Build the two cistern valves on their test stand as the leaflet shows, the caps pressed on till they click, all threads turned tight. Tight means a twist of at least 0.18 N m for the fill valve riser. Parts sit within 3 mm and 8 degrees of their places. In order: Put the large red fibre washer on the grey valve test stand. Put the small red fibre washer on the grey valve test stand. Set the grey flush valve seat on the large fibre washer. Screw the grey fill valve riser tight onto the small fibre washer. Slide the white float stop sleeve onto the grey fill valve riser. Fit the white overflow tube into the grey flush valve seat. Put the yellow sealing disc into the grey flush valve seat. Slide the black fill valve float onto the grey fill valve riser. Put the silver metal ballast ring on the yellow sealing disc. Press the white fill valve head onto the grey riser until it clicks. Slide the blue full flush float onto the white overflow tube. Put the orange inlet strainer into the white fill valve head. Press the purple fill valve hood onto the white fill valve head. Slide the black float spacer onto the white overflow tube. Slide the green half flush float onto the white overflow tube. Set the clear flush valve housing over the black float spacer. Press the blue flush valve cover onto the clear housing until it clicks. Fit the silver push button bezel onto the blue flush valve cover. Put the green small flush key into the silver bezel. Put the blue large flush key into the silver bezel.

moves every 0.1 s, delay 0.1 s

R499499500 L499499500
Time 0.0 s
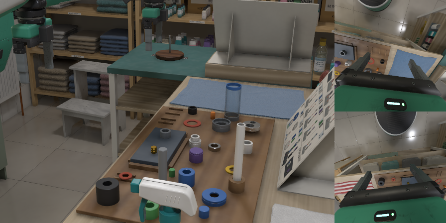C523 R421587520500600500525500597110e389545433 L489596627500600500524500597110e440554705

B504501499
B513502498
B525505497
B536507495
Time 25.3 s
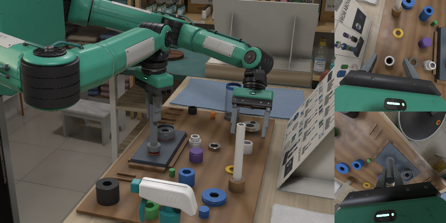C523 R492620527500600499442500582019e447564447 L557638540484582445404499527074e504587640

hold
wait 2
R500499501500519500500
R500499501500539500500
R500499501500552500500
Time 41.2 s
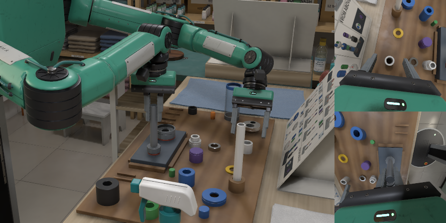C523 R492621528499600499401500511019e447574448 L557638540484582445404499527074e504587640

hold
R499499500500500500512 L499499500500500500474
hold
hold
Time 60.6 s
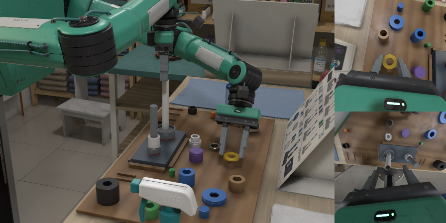C523 R498597549500600500497500400070e460554465 L541638514481582446406500533040e504588624

R473515444500499500500 L464448530500504501500e505478541
R473521443 L462451533500505501500
R473524444 L460454535500505501500
R474524445 L459457536500505501500
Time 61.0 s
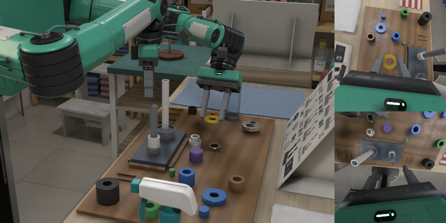C523 R488603527500600500498500400070e446559445 L528616526479582447408501538040e506579642

R474526446 L457459538501506501500
R474528447 L455462539501506501500e494484537
R474530447 L457470537500505501500e493486533
R475531448499499500500 L462482533500505501500
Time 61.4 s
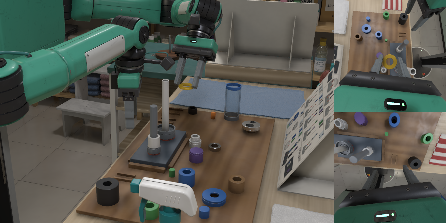C523 R478614504500600500498500400070e424565428 L510599541475582448410501544040e504572659

R477532451e449507479 L473495524
R479533457 L486507513500502501500
R485530468 L495511505
R492524483
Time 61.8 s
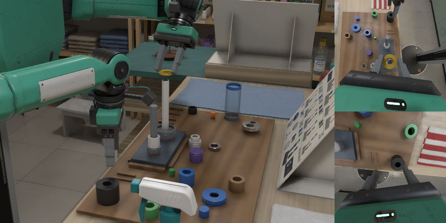C523 R468628483500600500499500400070e402569418 L499596551473582449412501548040e501571669

R497515494
hold
hold
hold
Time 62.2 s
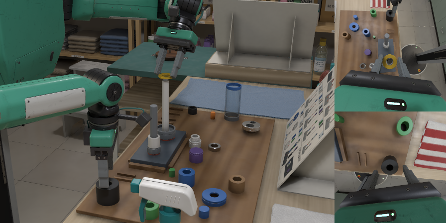C523 R466636478500600499499499400070e397571417 L499598551472582450413500549040e501572669

hold
hold
hold
R500499501
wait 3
L499500501
hold
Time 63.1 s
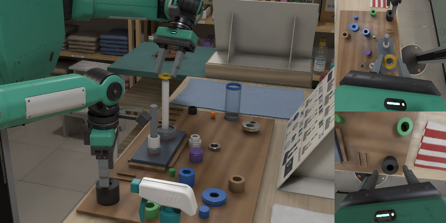C523 R466635478500600499499499400070e397571417 L499597551472582450413500549040e501572669

L498501501
L498503501
R499499501 L499505501
L499505501
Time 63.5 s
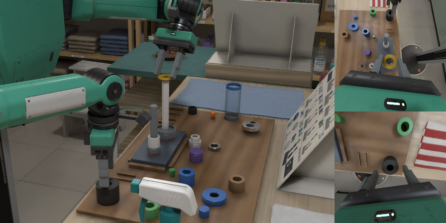C523 R466635478500600499499499400070e397571417 L499599551472582450413500549040e500572669

L499504501
L499504501
L499503501
hold
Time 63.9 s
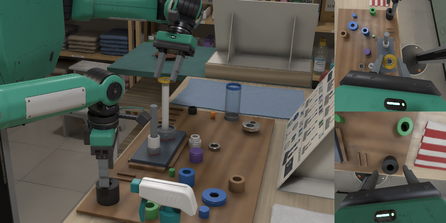C523 R466635478500600499499499400070e397571417 L499601551472582450413500549040e500573669

hold
hold
R499504501 L499505501
R499510501 L499511501
R499517501 L499521500
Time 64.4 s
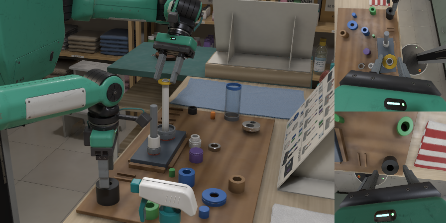C523 R466637478500600499499499400070e397571417 L499603551472582450413500549040e500574670

R499520501 L500529500
R500518501 L500536501
R499512501 L499538501
R499505501 L499540501
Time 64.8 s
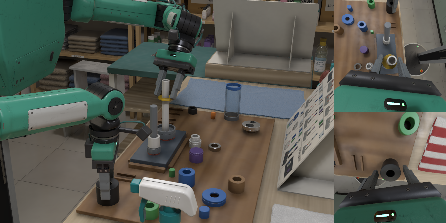C523 R466644478500600499499499400070e398575417 L499616551472582450413500549040e499580670

L499539501e496515499
L499535501
L499529501
L499521501
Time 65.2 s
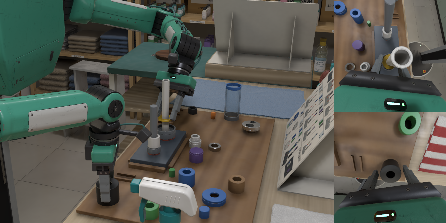C523 R466645478500600499499499400070e398575417 L499632551472582450413500549040e497586670

L499512501
hold
R499499500 L499500500
hold
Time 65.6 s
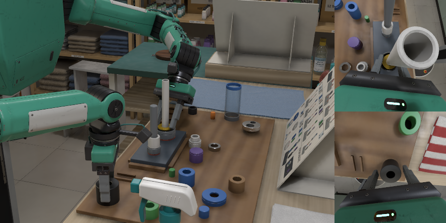C523 R466645478500600499499499400070e398575417 L499636551472582450413500549040e496590670

hold
R499499501500500500460 L500499501500500500518
R499499501500500500460
R499499501500500500460
R499499501500500500490
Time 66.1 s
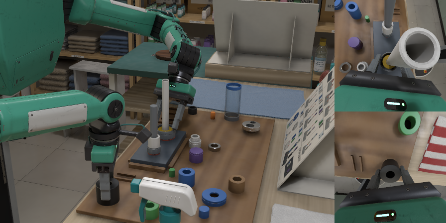C523 R466645478500600499499499400052e398575417 L499636551472582450413500549058e496590670

R499498501500500500490 L499497501
R500490501500500500490 L499488501
R501480503 L499477501
R504467511 L498461500
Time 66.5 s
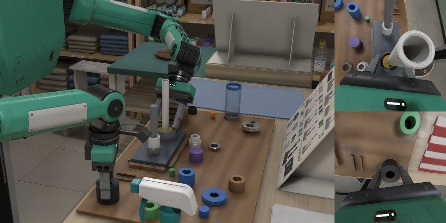C523 R466644478500600499499499400051e398575417 L499635551472582450413500549058e496589670

R510457521 L498448501
R515453531500499500500e535485509 L501438500500501500500e509470495
R519454537500498500500e543484514 L505436500500503500500
R521457540500498500500e547483518 L513442497500507500500
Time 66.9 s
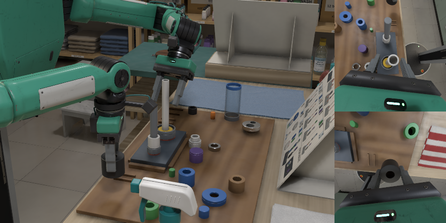C523 R470628486500600500499500400051e406570419 L499615551472582450413500549058e499580670

R522460543500498500500e549484522 L521456495500511500500
R522463544500498500500e550486528 L532486492500517500500
R523464545500498500500e548486530 L540514491500520500500
R524469547500498500500e547485534 L541539491500520500500
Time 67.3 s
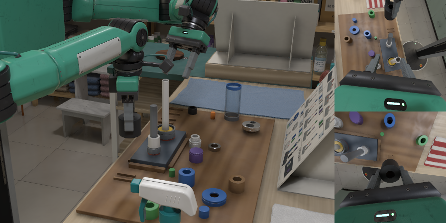C523 R480611504500600499503499400051e426563429 L508597549464582455422500562058e503572662

R524474547500498500500 L537552492500519500500
R521482542500498499500 L534559493500517499500
R516493533501498499500 L530561493500516499500
R508505519 L524560494501513499500
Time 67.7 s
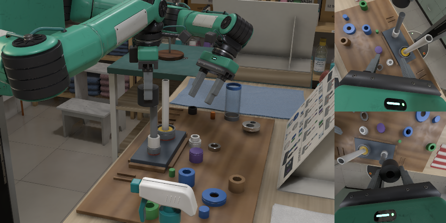C523 R490600523500600499505499400051e444557443 L524616546452581466442500581058e505580646

R502511507 L519556495501510499500e496517464
R499508501 L511544497500506498500e497512475
L504529500
L500514502
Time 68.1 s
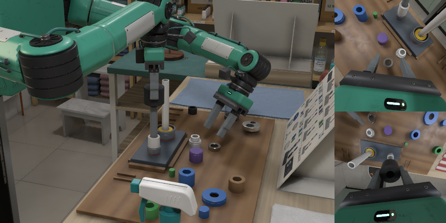C523 R492603528500600500506500400051e447559447 L533638543448581474455499589058e504587632

hold
L499500500
hold
hold
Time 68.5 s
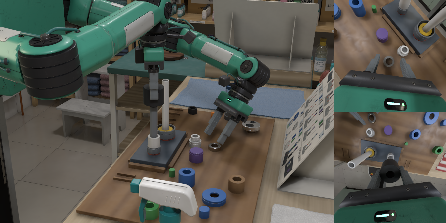C523 R492603528500600500506500400051e447559447 L533642544449582474455500589058e504588632

hold
hold
R498500500
hold
hold
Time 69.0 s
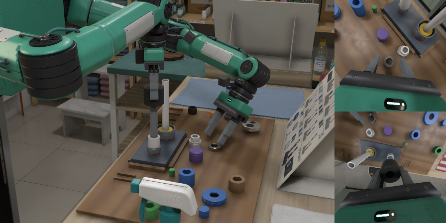C523 R492603528500600500506500400051e447559447 L533642544449582474455500589058e504588632

hold
R499499500
R499500500
R499502500
R499503500
R499504500
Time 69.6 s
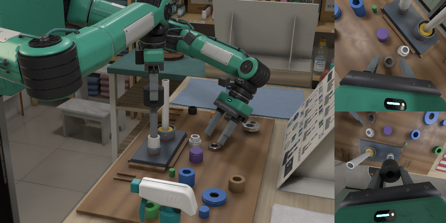C523 R492604527500600500506500400051e447559447 L533642544449582474455500589058e504588632

R499504500
R499504501
hold
hold
